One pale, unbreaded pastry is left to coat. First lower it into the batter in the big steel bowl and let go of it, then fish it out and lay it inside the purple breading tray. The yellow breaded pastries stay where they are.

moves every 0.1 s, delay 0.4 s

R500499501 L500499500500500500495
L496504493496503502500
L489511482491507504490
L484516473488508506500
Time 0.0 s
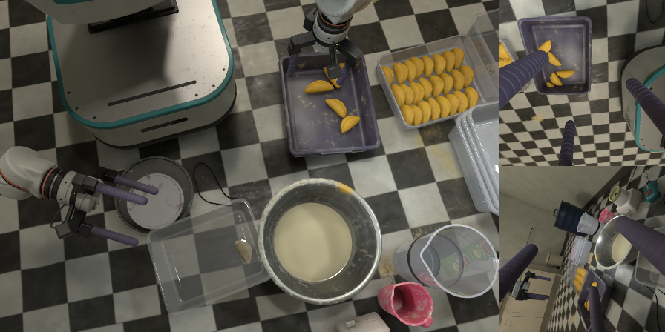C575 R449685277594517472468531411116e300639317 L540695365500600500404500472116e521537385

L481518468486508508493
L479520465485508507500
L477521464484508506493
L477522462483508503500
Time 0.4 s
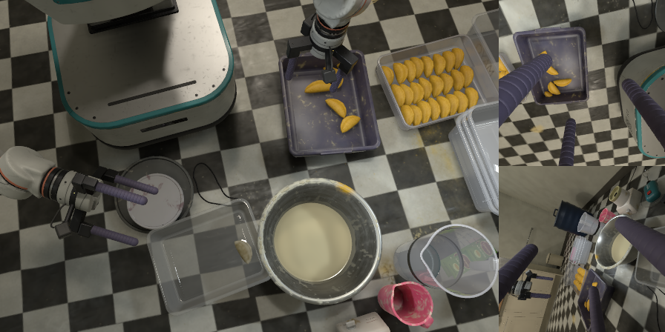C575 R449685277594517472468531411116e300639317 L537698360495600492402494479106e526539388

L477523460483508501492
R500499500 L477522462485508499500
L479521466486507496500e522542479
L480519468487506495493e520543482
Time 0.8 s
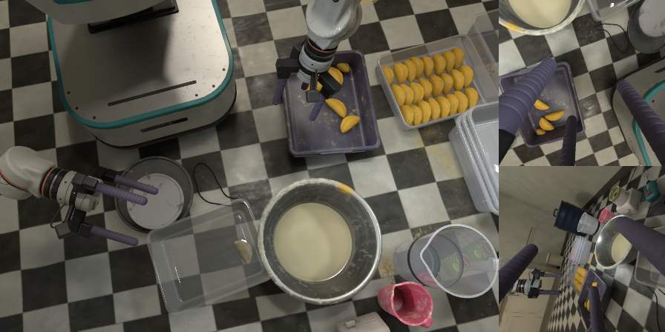C575 R449685277594518472468531411116e300639317 L527708344483594472402481494092e546553393

L483519471489506494500e514540478
L484518472490505492500e506535470
L484518473491505491493e497530462
L483519473492506490500e487527453
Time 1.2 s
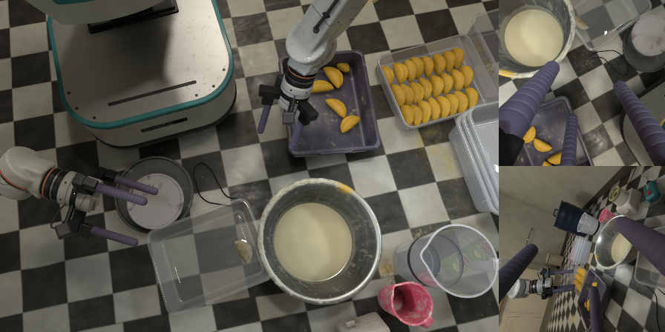C575 R449685277594518472468531411116e300639317 L517718328482587455402484509079e558570385

L482520472492506489493
L481521470492506488500e477532451
L480524469493506485500e480538458
L481525469495506484500e481542465
